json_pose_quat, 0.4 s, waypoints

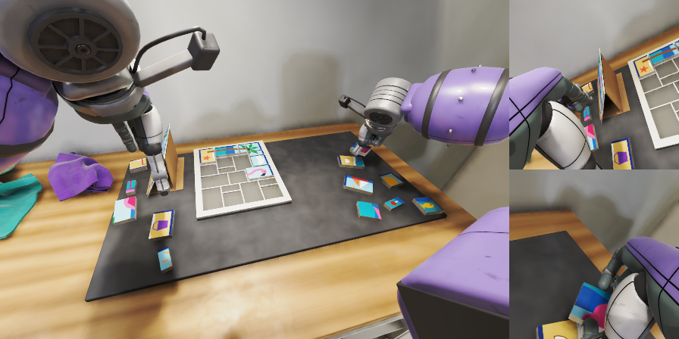R 499 -554 47, 16 2 -99, 29 -96 3, 24, tips 17 20 106, 17 74 107, 6 44 66, -10 41 58. L 484 -31 206, 0 0 -100, -100 0 0, 96, tips 15 12 123, 21 -106 124, 4 -106 125, -13 -107 122. Base. Head -28 40. Camera 191 -41 404, 67 -36 -64, -48 -88 0
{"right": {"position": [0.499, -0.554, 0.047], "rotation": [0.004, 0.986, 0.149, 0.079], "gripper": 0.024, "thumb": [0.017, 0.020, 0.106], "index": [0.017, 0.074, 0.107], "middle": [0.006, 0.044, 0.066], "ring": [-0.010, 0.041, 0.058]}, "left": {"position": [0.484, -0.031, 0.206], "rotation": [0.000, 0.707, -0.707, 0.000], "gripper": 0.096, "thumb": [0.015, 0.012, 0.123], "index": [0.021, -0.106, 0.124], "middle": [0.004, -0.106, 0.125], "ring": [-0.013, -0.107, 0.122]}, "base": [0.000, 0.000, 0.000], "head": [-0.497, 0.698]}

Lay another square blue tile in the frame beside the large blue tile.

{"right": {"position": [0.520, -0.468, 0.046], "rotation": [-0.025, 0.892, 0.445, 0.079], "gripper": 0.009, "thumb": [0.017, 0.024, 0.105], "index": [0.017, 0.070, 0.106], "middle": [0.006, 0.045, 0.064], "ring": [-0.010, 0.042, 0.057]}}
